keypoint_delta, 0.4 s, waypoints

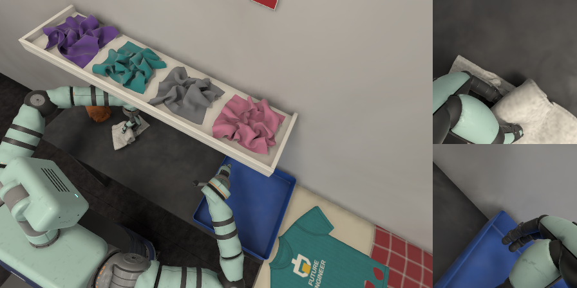R 120 870 296, 4 100 8, 46 -9 88, 68, tips 12 -1 105, 18 79 105, 3 79 105. L -296 940 516, -62 64 -45, -52 -76 -37, 9, tips 13 -28 104, 18 -49 105, 4 -50 105. Base. Camera 1776, 10 89 45, 99 -12 0

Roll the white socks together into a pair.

R500500500t500500500i500500500m500500500 L500495502502503496515517507t500506500i500492500m500494500 B500500500
